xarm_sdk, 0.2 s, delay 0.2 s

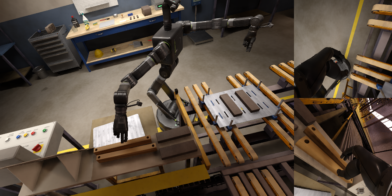R 66 -888 355, -21 -26 -94, 62 -78 8, 40, tips 15 20 124, 24 74 125, 6 74 125, -10 40 66, -22 39 60. L 604 235 311, -3 -65 -76, 2 -76 65, 28, tips 15 -26 124, 24 -68 125, 6 -68 125, -10 -40 66, -21 -39 59. Base. Camera 504 -1137 1065, -45 55 -70, 87 46 -18
right.set_servo_cartesian([66.4, -887.6, 354.7, 175.4, 19.2, 37.1])
right.set_gripper_position(351)
right.move_thumb(15.0, 19.7, 124.2)
right.move_index(23.8, 74.3, 125.4)
right.move_middle(6.4, 74.3, 125.2)
right.move_ring(-9.9, 40.1, 66.1)
right.move_little(-21.6, 39.3, 59.8)
left.set_servo_cartesian([604.3, 234.6, 311.5, 139.6, 2.0, -0.5])
left.set_gripper_position(245)
left.move_thumb(14.6, -25.5, 124.3)
left.move_index(23.8, -68.2, 125.2)
left.move_middle(6.2, -68.2, 125.2)
left.move_ring(-9.9, -40.2, 66.0)
left.move_little(-21.2, -39.4, 59.1)
base.move(0.0, 0.0, 0.0)

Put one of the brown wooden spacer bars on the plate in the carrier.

right.set_servo_cartesian([50.7, -908.5, 351.3, 175.0, 19.8, 37.2])
right.set_gripper_position(353)
right.move_thumb(15.1, 19.6, 124.2)
right.move_index(24.0, 73.6, 125.3)
right.move_middle(6.3, 74.7, 124.9)
right.move_ring(-9.9, 40.4, 66.5)
right.move_little(-20.6, 39.3, 59.1)
left.set_servo_cartesian([604.4, 234.6, 311.3, 139.5, 2.1, -0.5])
left.set_gripper_position(248)
left.move_thumb(14.8, -25.6, 124.3)
left.move_index(23.5, -69.0, 125.2)
left.move_middle(6.2, -67.5, 125.2)
left.move_ring(-10.0, -40.2, 65.6)
left.move_little(-20.9, -39.5, 59.1)
base.move(0.0, -0.1, 0.0)
